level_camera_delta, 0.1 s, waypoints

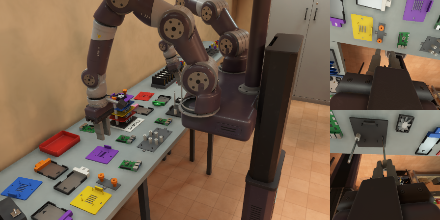R 66 589 1428, 33 94 -7, 22 0 98, 13. L -241 538 839, 0 100 0, 47 0 88, 24. Base. Camera 1604, -2 47 88, 100 4 0

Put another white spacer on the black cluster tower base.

R500505500499500500487 L500500500500500500500 B501499500
